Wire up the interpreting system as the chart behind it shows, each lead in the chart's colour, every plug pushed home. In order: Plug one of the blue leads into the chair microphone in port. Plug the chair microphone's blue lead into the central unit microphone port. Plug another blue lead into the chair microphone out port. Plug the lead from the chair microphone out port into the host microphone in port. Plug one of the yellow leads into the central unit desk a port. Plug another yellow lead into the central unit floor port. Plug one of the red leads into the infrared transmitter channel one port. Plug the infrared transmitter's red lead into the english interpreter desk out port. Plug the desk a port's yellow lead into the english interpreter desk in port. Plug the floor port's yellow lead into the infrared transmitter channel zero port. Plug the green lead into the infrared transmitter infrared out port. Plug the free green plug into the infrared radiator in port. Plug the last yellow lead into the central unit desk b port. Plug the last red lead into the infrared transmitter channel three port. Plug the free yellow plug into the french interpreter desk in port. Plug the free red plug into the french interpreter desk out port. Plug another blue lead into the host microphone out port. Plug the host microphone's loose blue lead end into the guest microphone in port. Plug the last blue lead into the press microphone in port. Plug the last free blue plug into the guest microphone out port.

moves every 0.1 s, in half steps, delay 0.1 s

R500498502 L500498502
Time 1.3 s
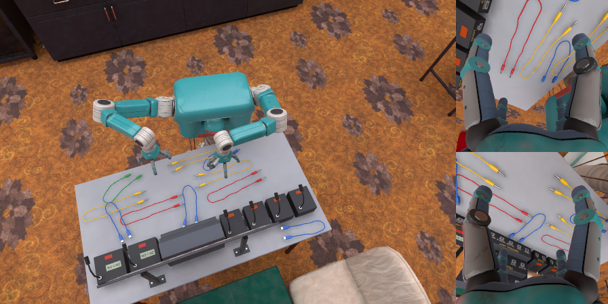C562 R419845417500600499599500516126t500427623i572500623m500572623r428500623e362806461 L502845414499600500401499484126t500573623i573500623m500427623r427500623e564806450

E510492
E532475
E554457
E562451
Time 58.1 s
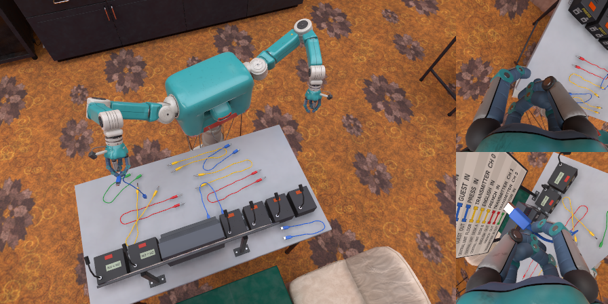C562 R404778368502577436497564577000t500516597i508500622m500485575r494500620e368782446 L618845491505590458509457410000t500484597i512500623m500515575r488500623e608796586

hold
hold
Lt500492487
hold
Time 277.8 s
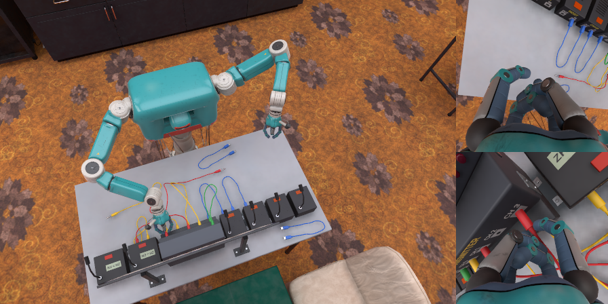C562 R433889341518582446473557578000t500518596i512500623m500484567r488500623e357827393 L563845451496591458491458410000t500482595i512500623m500516567r488500623e572796546

R459446545500512500500
R433456557502528501500
R411478560504552499500e450480516
R397498557504570499500e458488517
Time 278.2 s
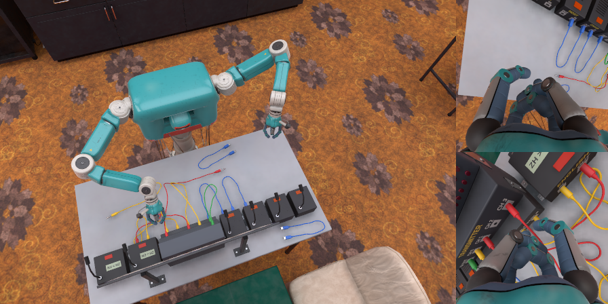C562 R422879351510583445485556581000t500518595i511500623m500484567r488500623e348821396 L562845452496591458491458410000t500482596i512500623m500516566r488500623e572796546

R390512555504576501500e461500516
R388518554506578502500e461506516
R388518552506578500500e462508518
R389520550504578499500e459506521
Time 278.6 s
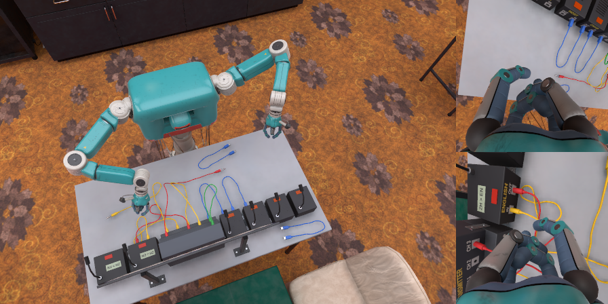C562 R397883363481585451532553579000t500518595i511500623m500484567r488500623e339820400 L562845452496591458491458410000t500482595i512500623m500516567r488500623e572795546

R392532549505578498500e457510525
R399544547503574497500e457514527
R414556540503552499500e464518525
R431564533502530501500
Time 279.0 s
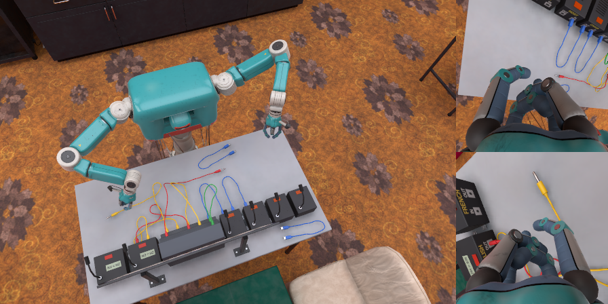C562 R374891374460587470569550552000t500518596i511500623m500484567r488500623e330822405 L562845452496591458491458410000t500482595i512500623m500516567r488500623e572796546

R454558522500514500500
R472544513
R487522508
R497506503
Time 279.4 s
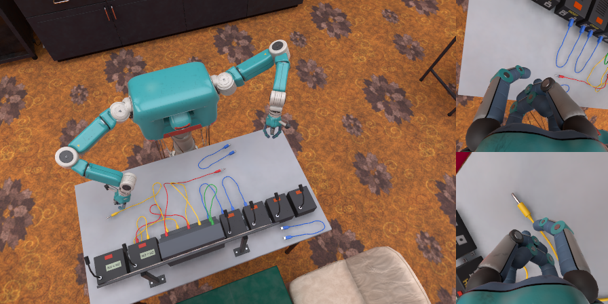C562 R365903378457587474574550545000t500518595i511500623m500484567r488500623e324826409 L562845452496591458491458410000t500482595i512500623m500516567r488500623e572796546

hold
hold
hold
hold
